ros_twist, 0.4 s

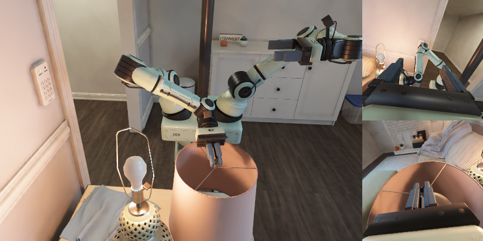R 438 43 968, 90 19 -39, 20 -98 0, 13. L 272 208 1287, -4 -100 -7, -100 4 6, 94. Camera 1123 -27 1511, -86 -5 -50, -7 100 1

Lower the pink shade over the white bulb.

right_twist: {linear: {x: -0.016, y: -0.024, z: 0.204}, angular: {x: 0.00, y: -0.01, z: -0.05}}
right_gripper: {position: 0.010}
left_twist: {linear: {x: 0.000, y: 0.000, z: 0.000}, angular: {x: 0.00, y: 0.00, z: 0.00}}
left_gripper: {position: 0.094}
